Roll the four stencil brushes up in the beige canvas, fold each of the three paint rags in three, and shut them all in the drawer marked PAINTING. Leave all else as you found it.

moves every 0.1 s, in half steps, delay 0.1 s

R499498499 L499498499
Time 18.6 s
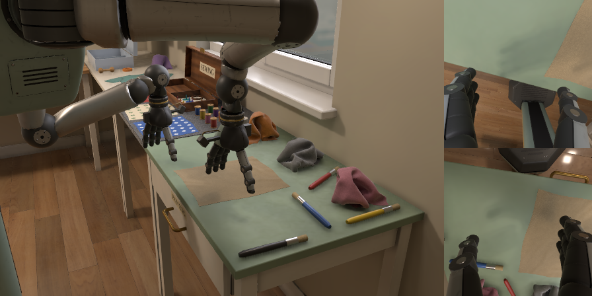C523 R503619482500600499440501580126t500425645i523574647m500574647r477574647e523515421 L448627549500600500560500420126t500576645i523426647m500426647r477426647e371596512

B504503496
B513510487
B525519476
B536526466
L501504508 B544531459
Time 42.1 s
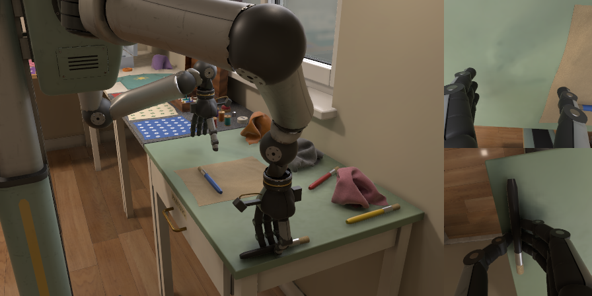C523 R525637436500600499463501593011t500483645i523512646m500512647r477512646e511520380 L483627570500600500541500409126t500576645i523426647m500426647r477426647e400596550

R496474502
R497460505
R495454509500498500500
R489462524500488500500e509482508
R484476541500476500500
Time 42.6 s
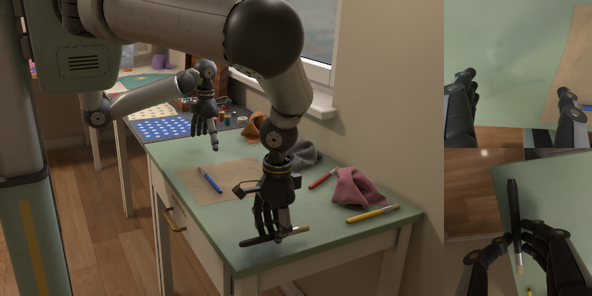C523 R524629438500600500462500592011t500483645i523512646m500512647r477512646e510517378 L483627570500600500541500409126t500576645i523426647m500426647r477426647e400596550

R479488557500468500500
R475494564500466500500
R473498568500464500500
R473500568500464500500
R473498568500464500500e536504571
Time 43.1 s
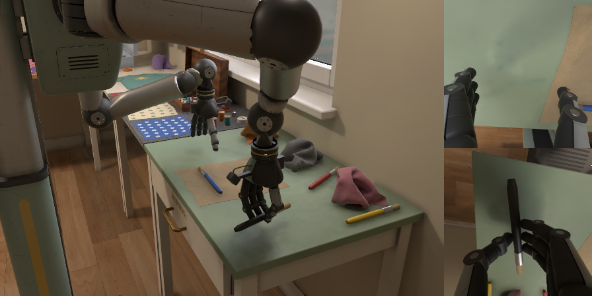C523 R519627453500600500435500576011t500483645i523512646m500512647r477512646e518517389 L483627571500600500541500409126t500576645i523426647m500426647r477426647e400596550

R473498568500464500500e535498573
R473498568500464500500e530502572
R474498566500464500500
R474498566500464500500
R473498568500464500500
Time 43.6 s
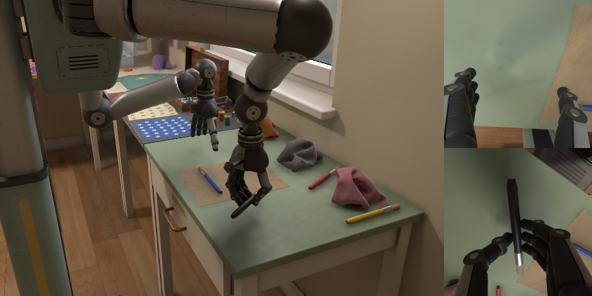C523 R512627471500600500413500550011t500483645i523512646m500512647r477512646e526518408 L483627571500600500541500409126t500576645i523426647m500426647r477426647e400596550

R474498566500464500500
R474498566501464498500
R474498566501464498500e508502576
R473498568502464501500e504498578
R474498566502464501500
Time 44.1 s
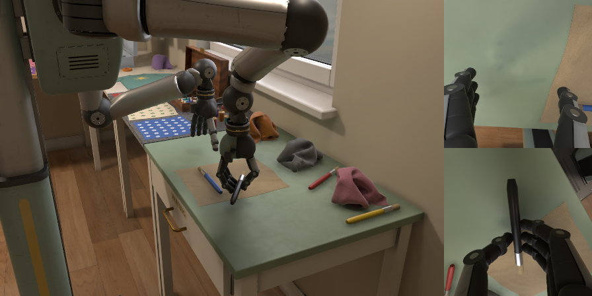C523 R506627489500600500402500518011t500483645i523512646m500512647r477512646e529519429 L483627571500600500541500409126t500576645i523426647m500426647r477426647e400596550

R474498566500464500500
R472498565500464500500
R474498566501464498500
R475498564501464498500
R474498561500466500500
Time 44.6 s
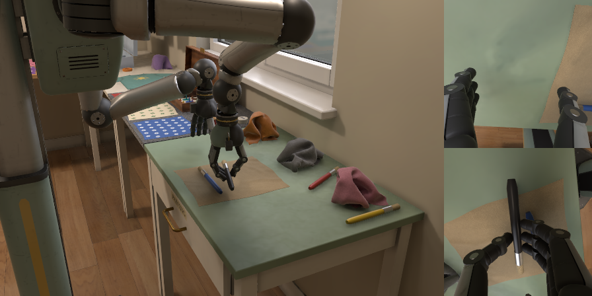C523 R499627507500600500401500484011t500483645i523512646m500512647r477512646e528520449 L483627571500600500541500409126t500576645i523426647m500426647r477426647e400596550

R476502558500466500500
R481510549501470498500
R488522530501482498500
R492530514
R495530504e494514510
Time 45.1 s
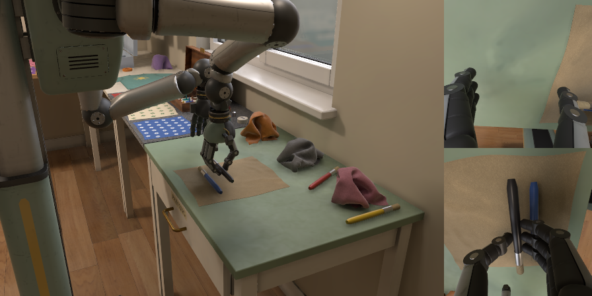C523 R495631520500600500408500460011t500483645i523512646m500512647r477512646e524521464 L483627571500600500541500409126t500576645i523426647m500426647r477426647e400596550

R500522500502500501500
R501510498t500508497m500493497
hold
hold
R495498497
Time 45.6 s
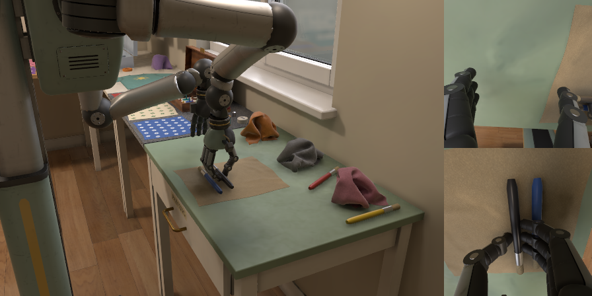C523 R495635521500600500408500460011t500483645i523512646m500512646r477512646e523524465 L483627571500600500541500409126t500576645i523426647m500426647r477426647e400596550

R493498496
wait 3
Rt500504499i500498500m500497499r500498500
Rt500501500i500499500m500499500r500499500
Rt500499500i500501500m500501500r500501500
hold
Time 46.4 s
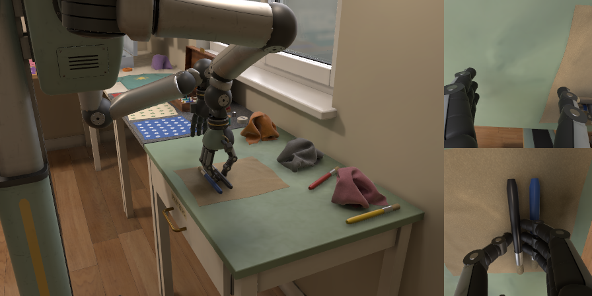C523 R494635520500600500408500460012t500483645i523513646m500512647r477513647e523524465 L483627571500600500541500409126t500576645i523426647m500426647r477426647e400596550

Rt500499500i500502500m500501500r500501500
Rm500501500r500502500
Rt500497500i500503500m500503500r500503500
hold
Rt500499500i500503500m500504500r500503500
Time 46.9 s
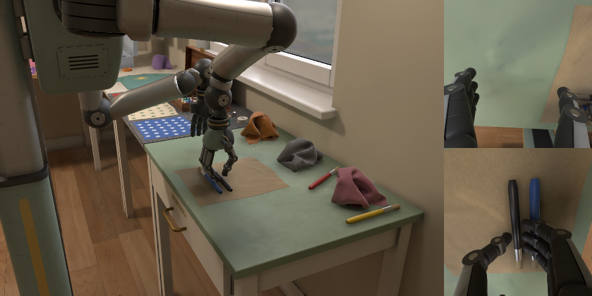C523 R494635520500600500408500460016t500481645i523515646m500514647r477515646e523524465 L483627571500600500541500409126t500576645i523426647m500426647r477426647e400596550

hold
Ri500502500r500502500
hold
Rm500501500
hold
hold
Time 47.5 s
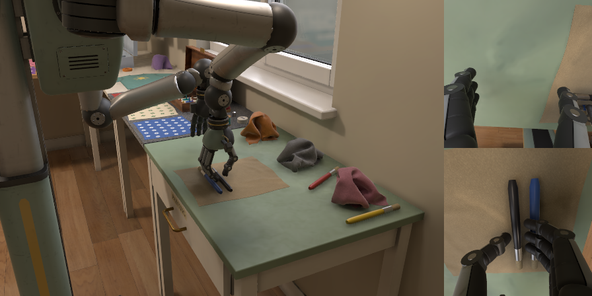C523 R494635520500600500408500460021t500480645i523518646m500518647r477518647e523524465 L483627571500600500541500409126t500576645i523426647m500426647r477426647e400596550

R498488499i500501500r500501500
R499474497t500499500m500501500
R504462493i500502500r500502500
R512458486500504500500m500501500
R532466472500518500500i500501500m500501500
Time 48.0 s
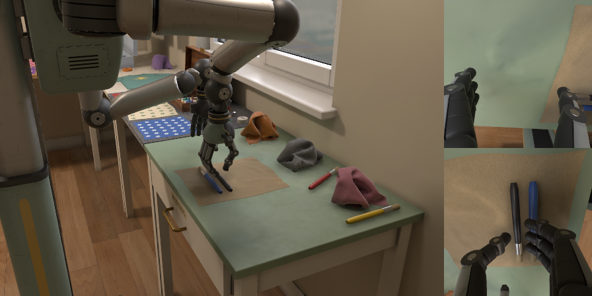C523 R495629519500600501408500460022t500479645i523519646m500519647r477519647e524521464 L483627571500600500541500409126t500576645i523426647m500426647r477426647e400596550

R550480457500530500500t500499500m500501500
R563490446499536502500
R568494442499536502500
R570496441500536500500e513488429
R569496440500538500500i500501500m500501500r500501500
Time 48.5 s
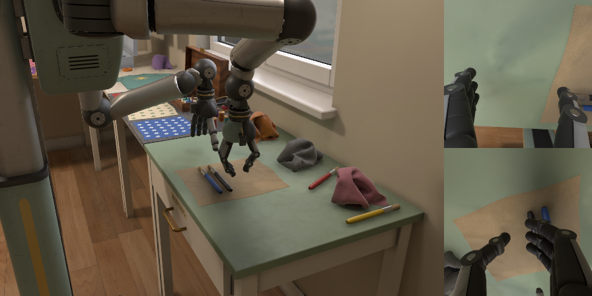C523 R510625507499600500401499488024t500478645i523520646m500520647r477520647e529517448 L483627571500600500541500409126t500576645i523426647m500426647r477426647e400596550

R569494443500538500500
R568494442498536499500
R569496440498536499500
R568496442500536500500t500499500
R567494443501536498500
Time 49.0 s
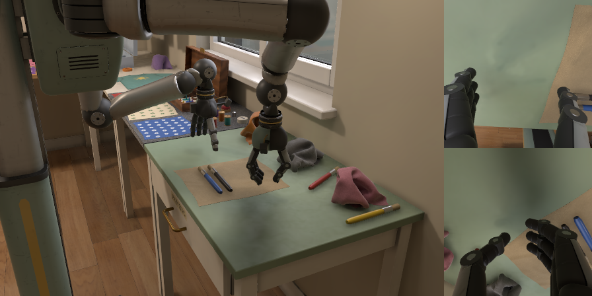C523 R529624491499600500403500523025t500478645i523521647m500521647r477521647e530515430 L483627571500600500541500409126t500576645i523426647m500426647r477426647e400596550

R569494443501536498500
R567494443500536500500e496492463
R568496442500538500500i500501500m500501500r500501500
R569494443500536500500
R568494442498536499500
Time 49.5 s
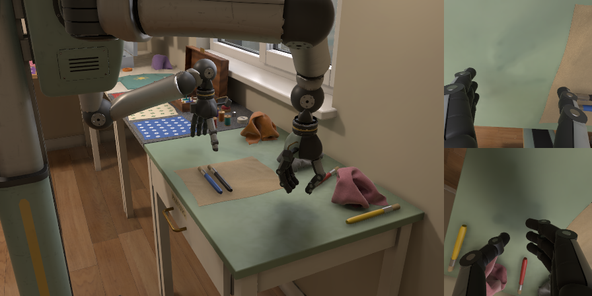C523 R548623476500600501417499555026t500477645i523521647m500521647r477521647e528514416 L483627571500600500541500409126t500576645i523426647m500426647r477426647e400597550

R566494445498536499500
R566496452500536500500
R567496467500532500500
R564498484500526500500
R564500500501522498500
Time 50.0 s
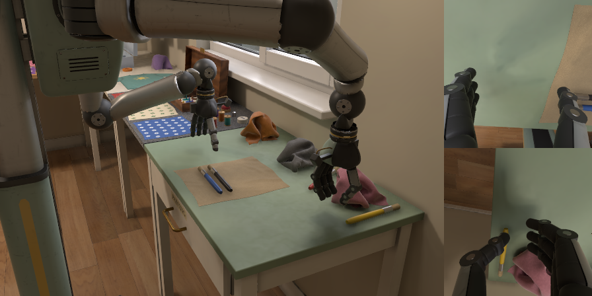C523 R567622463499600500438499579027t500477645i523522647m500522647r477522647e527515412 L483627570500600500541500409126t500576645i523426647m500426647r477426647e400597550

R563502510499522497500e512508560
R563500515498522499500
R563500515500520500500
R550502510500516500500
R535500506499512497500
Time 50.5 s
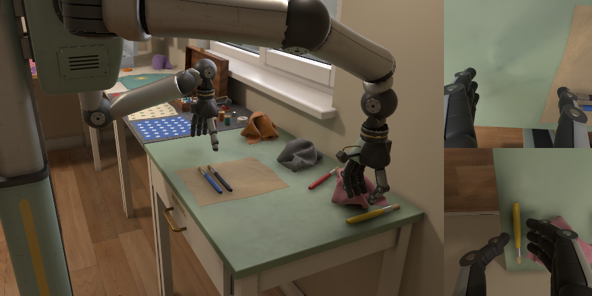C523 R585624466499600500455499589027t500477645i523522647m500522647r477522647e529518427 L483627571500600500541500409126t500576645i523426647m500426647r477426647e400596550

R516496504
R502496501
hold
hold
R497508501500500500500
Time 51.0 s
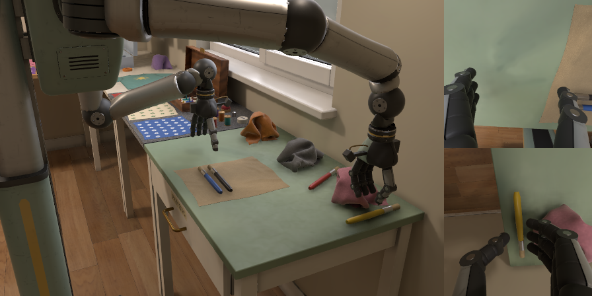C523 R588623467500600500459500591027t500477645i523522647m500522647r477522647e530520433 L483627570500600500541500409126t500576645i523426647m500426647r477426647e399596550

R499518502
R501530503
R501536503500498500500
R501540503
R501540503
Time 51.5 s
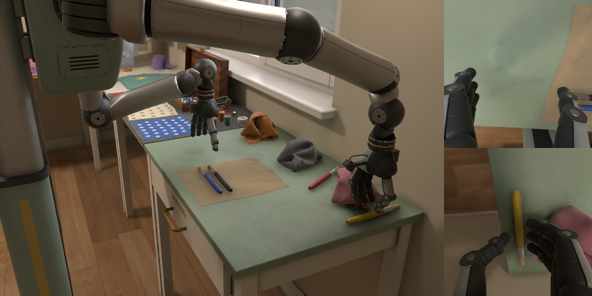C523 R589631467499600500458500591027t500477645i523522647m500522647r477522647e529525438 L483627571500600500541500409126t500576645i523426647m500426647r477426647e400596550

R498532503
R499522502
hold
R496500500
Rt500499500
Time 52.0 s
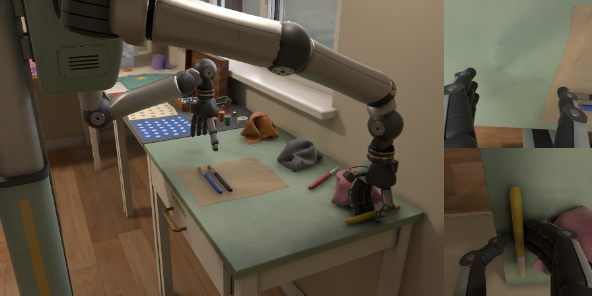C523 R590637468500600500458500591027t500478645i523522647m500522647r477522647e527531445 L483627571500600500541500409126t500576645i523426647m500426647r477426647e400596550

hold
Rt500502500i500498500m500497500r500498500
Rt500505500i500495500m500494500r500495500
hold
Rt500506500i500495500m500494500r500495500
Rt500506500i500495500m500494500r500495500
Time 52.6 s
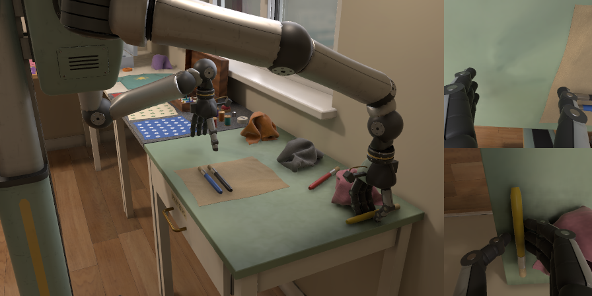C523 R590637468500600500458500591020t500480645i523518647m500518647r477519647e527531445 L483627571500600500541500409126t500576645i523426647m500426647r477426647e400596550

Rt500506500i500495500m500494500r500495500
Rt500506500i500495500m500494500r500495500
Rt500501499i500495500m500499499r500494500
Rt500504498i500499499m500497498r500499499
R496502500t500507497i500498499m500496498r500498499
Rt500511496i500497498m500494498r500497498
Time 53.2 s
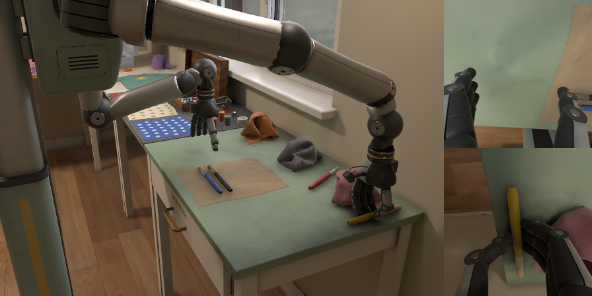C523 R590637468500600500458500591013t500483646i523513647m500513647r477513647e527531445 L483627571500600500541500409126t500576645i523426647m500426647r477426647e400596550

Ri500496498r500495498
hold
hold
R492488498
R492474498
R493456496
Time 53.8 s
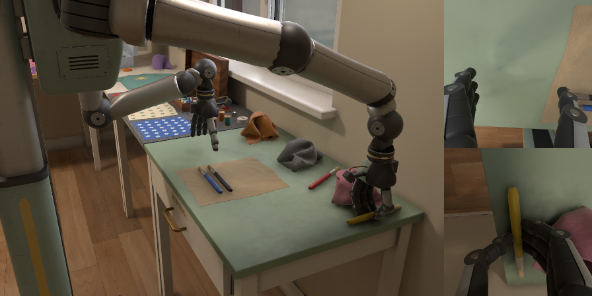C523 R590637468500600500458500591011t500484645i523513646m500513647r477513647e527531444 L483627571500600500541500409126t500576645i523426647m500426647r477426647e400596550

R487446495500498500500
R474450497500494500500
R458462501500486500500
R436476507500476500500
R418486511500468500500e497474441
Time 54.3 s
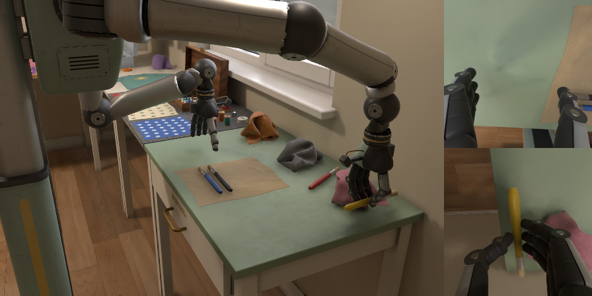C523 R585626467500600500453500588011t500484645i523513646m500513647r477513647e529521430 L483627571500600500541500409126t500576645i523426647m500426647r477426647e399596550

R410492513500464500500e497478452
R409494515500464500500
R407496514499464502500
R409496515501464503500
R409496519502464501500
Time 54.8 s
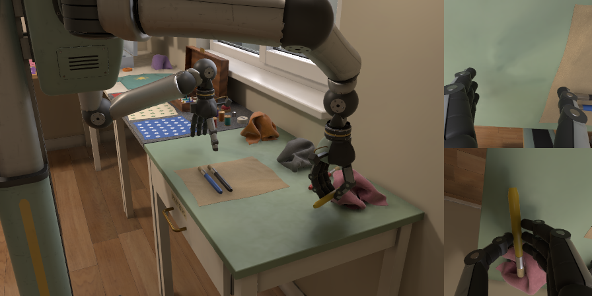C523 R562624470500600500427501569011t500484645i523513646m500513647r477513647e528515416 L483627571500600500541500409126t500576645i523426647m500426647r477426647e400596550

R410498525500464500500
R416498535500464500500
R421500547499464502500e509496537
R423500555499462502500
R425498559500464500500
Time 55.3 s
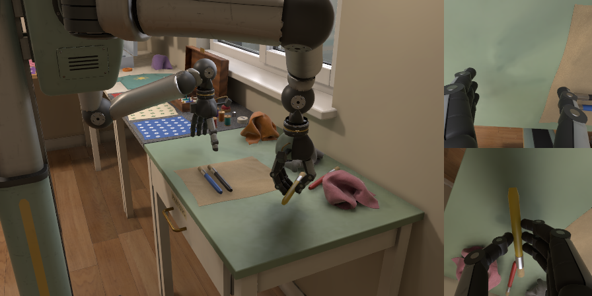C523 R539624478500600500408500540011t500484645i523513646m500513647r477513647e528515416 L483627570500600500541500409126t500576645i523426647m500426647r477426647e400597550

R425498559500464500500
R424500558500464500500
R425500559500464500500
R426500557500464500500
R425500559502464501500e497502574
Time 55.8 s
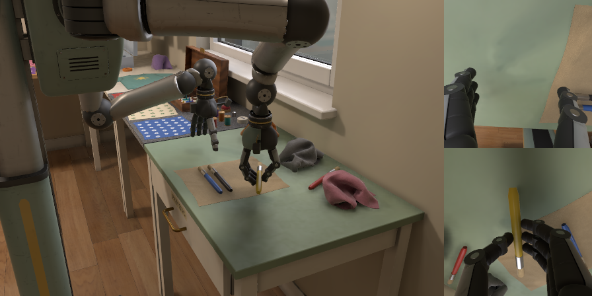C523 R519624494500600500400500507011t500484645i523513646m500513647r477513647e530516432 L483627571500600500541500409126t500576645i523426647m500426647r477426647e400597550

R425500559502464501500
R426500557500464500500
R425502554500464500500
R436506549500468500500
R447512541500472500500
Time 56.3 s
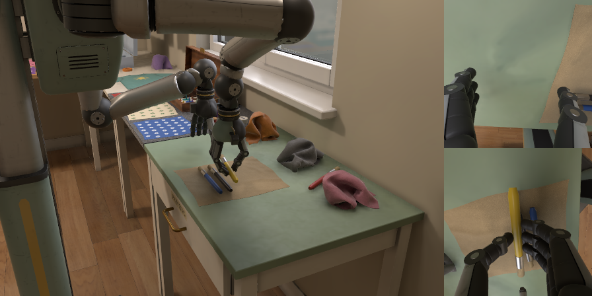C523 R499625510500600500404500473011t500484645i523513646m500513647r477513647e528518452 L483627571500600500541500409126t500576645i523426647m500426647r477426647e400596550

R467524525500484500500
R485534510
R496532500
R498524496
R499512497
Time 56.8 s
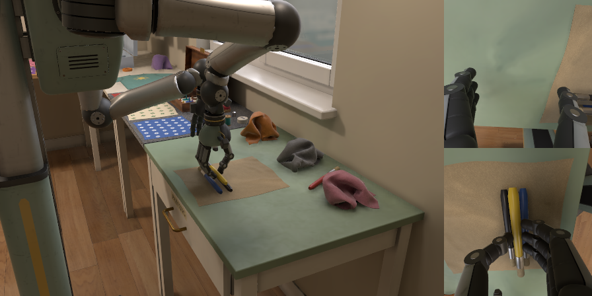C523 R491631516500600499408500460011t500484645i523513646m500513647r477513647e524523462 L483627571500600500541500409126t500576645i523426647m500426647r477426647e400596550

hold
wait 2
Rt500505498i500498499m500497499r500498499
Rt500499500i500499500m500499500r500499500
Ri500501500m500501500r500501500
hold
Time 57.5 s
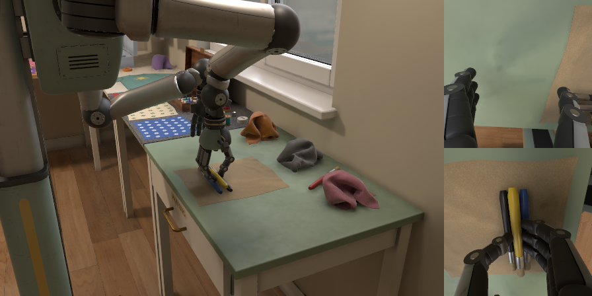C523 R492633516500600500408500460013t500483645i523513646m500513647r477514647e524524462 L483627571500600500541500409126t500576645i523426647m500426647r477426647e400596550

Rt500499500i500502500m500502500r500501500
Rr500502500
Rt500496500i500504500m500504500r500504500
Rt500497500i500503500m500504500
Rt500498500
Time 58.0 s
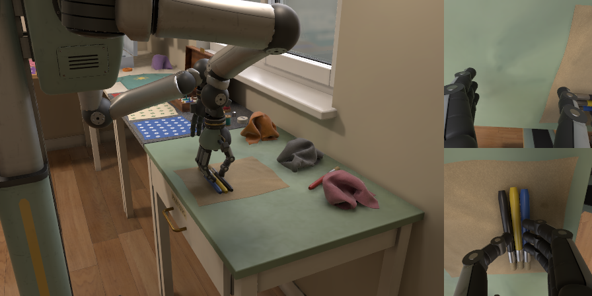C523 R492633516500600500408500460018t500481645i523516646m500516647r477517647e524524462 L483627571500600500541500409126t500576645i523426647m500426647r477426647e400596550

hold
hold
Rm500500499
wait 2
R498486499t500499500i500502500m500502500r500502500
R501474498m500501500
R510466499500504500500t500497499i500504500m500503500r500503499
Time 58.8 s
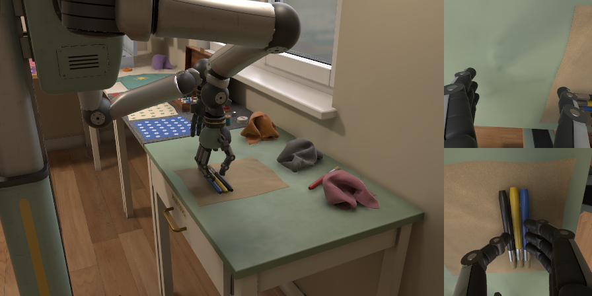C523 R492631516500600500408500460022t500479645i523519647m500519646r477519647e524524462 L483627571500600500541500409126t500576645i523426647m500426647r477426647e400596550

R524466498500512500500m500503500
R552476497500522500500t500498500r500502500
R574490499500532500500e511488469
R584496497500536500500t500499500i500501500e509490473
R584496497500536500500r500501500e507494476
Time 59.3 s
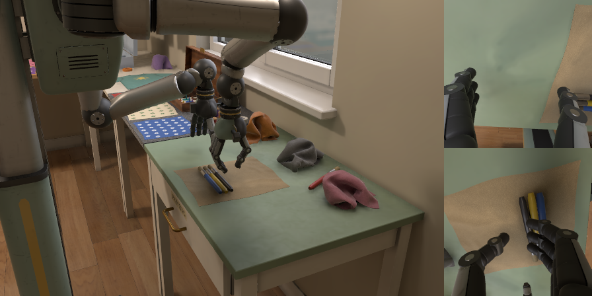C523 R505626516500600500402500479028t500477645i523522647m500522646r477522647e526519456 L483627571500600500541500409126t500576645i523426647m500426647r477426647e400596550

R584496497500536500500e505500480
R584498497500536500500t500499500m500501500r500501500e503500486
R583498499501536498500
R586496498501536498500
R584496497500536500500
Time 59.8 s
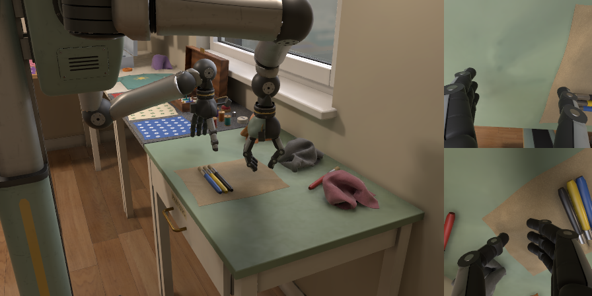C523 R528625516500600500401500513029t500476645i523523647m500523647r477523647e528518452 L483627571500600500541500409126t500576645i523426647m500426647r477426647e400597550

R583498496500536500500t500499500i500501500r500501500
R583498499501536498500
R586496498501536498500
R584496497500536500500
R580498497500536500500t500499500m500501500
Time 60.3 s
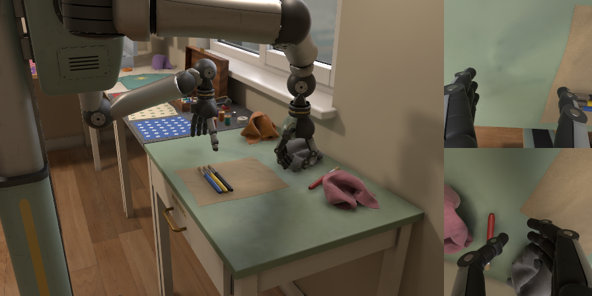C523 R552625515500600500411499546030t500475645i523523647m500523647r477523647e527520453 L483627571500600500541500409126t500576645i523426647m500426647r477426647e400597550

R574502499500534500500
R563510499498530499500
R541520500499518497500
R522530501
R509538500
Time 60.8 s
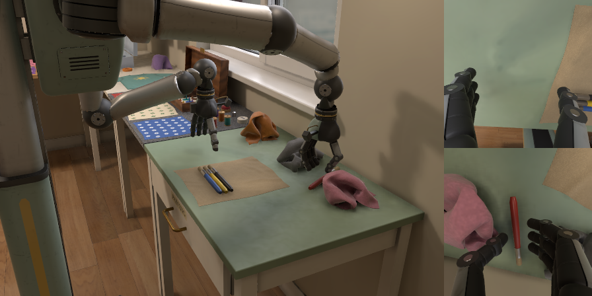C523 R569629516499600500425500566032t500474645i523523647m500524647r477524647e522525466 L483627571500600500541500409126t500576645i523426647m500426647r477426647e400597550

R503542499
R500534500
R498522499
R498510499
hold
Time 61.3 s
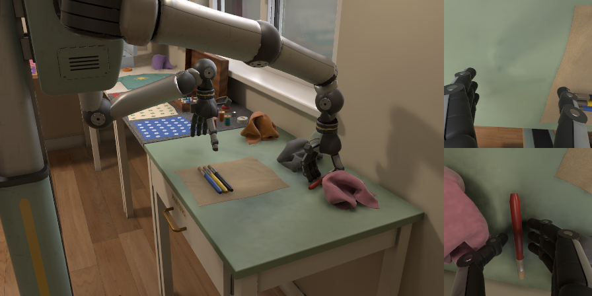C523 R570637516500600500425500566032t500474645i523524647m500524647r477524647e516533475 L483627571500600500541500409126t500576645i523426647m500426647r477426647e400597550

hold
Ri500501500
Rt500501500i500499500m500498500r500498500
Rt500505500i500495500m500495500r500495500
hold
Ri500495500m500495500r500495500
Rt500505500i500495500m500495500r500495500
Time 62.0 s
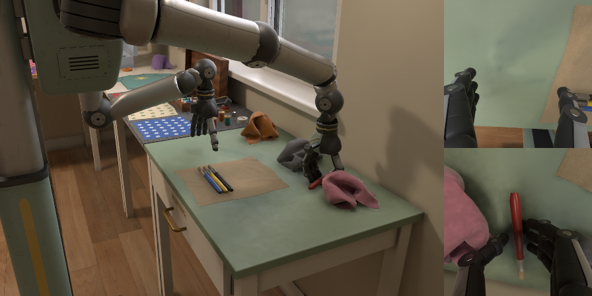C523 R570637517500600500425500566026t500477645i523521647m500521647r477520647e515534476 L483627571500600500541500409126t500576645i523426647m500426647r477426647e400597550

Rt500505500i500495500m500495500r500495500
Rt500505500i500495500m500495500r500495500
Rt500505500i500495500m500495500r500495500
Rt500505500i500495500m500495500r500495500
Rt500501500i500495500m500495500r500495500
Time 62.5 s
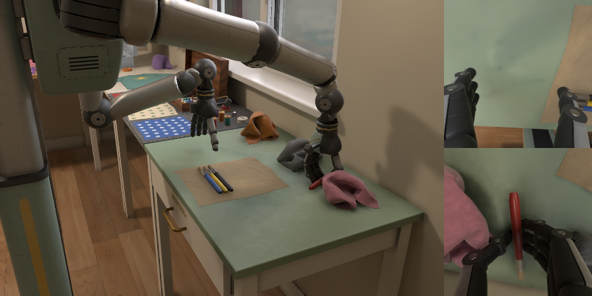C523 R570637516500600500425500566014t500482645i523514647m500514647r477514647e515534476 L483627571500600500541500409126t500576645i523426647m500426647r477426647e400597550

Rt500502499i500499499m500499499r500498499
Rt500507498i500497499m500497499r500496499
Rt500511497i500496498m500495498r500495498
Rt500511496i500495498
hold
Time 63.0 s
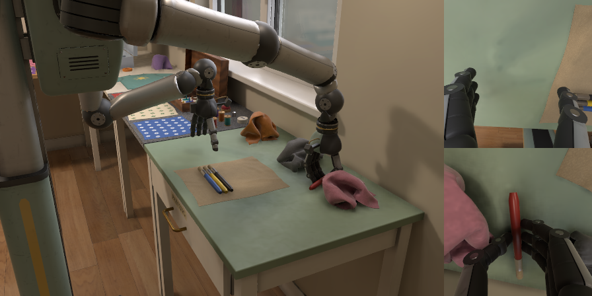C523 R570637516500600500425500566012t500483645i523512647m500512647r477512647e515534476 L483627571500600500541500409126t500576645i523426647m500426647r477426647e400597550

hold
R491490495
R491476495r500495498
R492458493
R488448493
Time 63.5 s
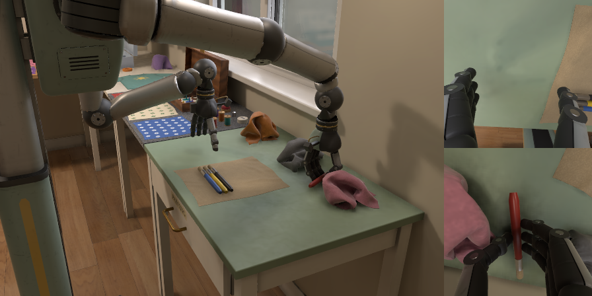C523 R570634516500600500425500566011t500483645i523512647m500512647r477512647e518532473 L483627571500600500541500409126t500576645i523426647m500426647r477426647e400597550

R482446492
R471452490500496500500
R448466487500484500500
R426478481500474500500e522476437
R410486476501468503500e516480435
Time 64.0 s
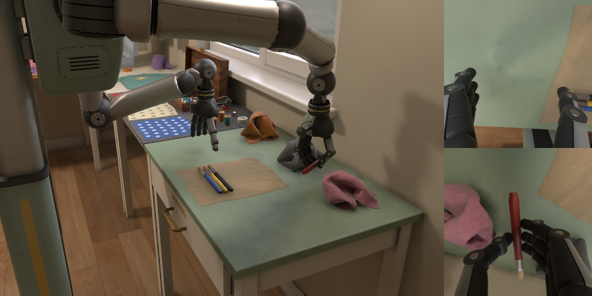C523 R561623514501600500420501560011t500483645i523512647m500512647r477512647e526522457 L483627571500600500541500409126t500576645i523426647m500426647r477426647e400597550

R404488478501466503500e512486447
R405494481500468500500
R409496485500466500500
R419498498499466502500
R424502505499466502500
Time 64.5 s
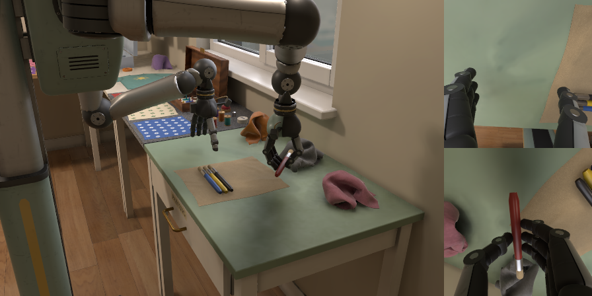C523 R537621509500600500405500532011t500483645i523512647m500512647r477512647e529519443 L483627571500600500541500409126t500576645i523426647m500426647r477426647e400596550

R425504510500466500500
R429504512500466500500
R430504511499466502500
R430504511499464502500
R430504511500464500500e495502529
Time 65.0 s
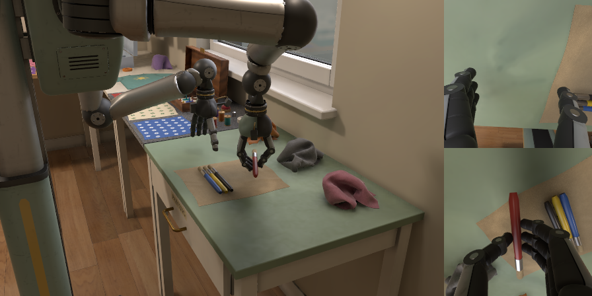C523 R517623511500600500400500500011t500483645i523512647m500512647r477512647e529520446 L483627571500600500541500409126t500576645i523426647m500426647r477426647e400596550

R430506511500466500500e495500529
R429506512500466500500e493504533
R431506512500466500500e492506535
R442510509500470500500
R453518506500476500500
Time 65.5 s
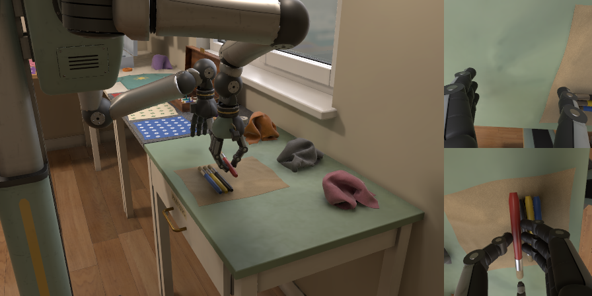C523 R499625515500600500405500468011t500483645i523512647m500512647r477512647e527521454 L483627571500600500541500409126t500576645i523426647m500426647r477426647e400596550

R473526503500486500500
R487534502
R496530500
R497522498
R499510497
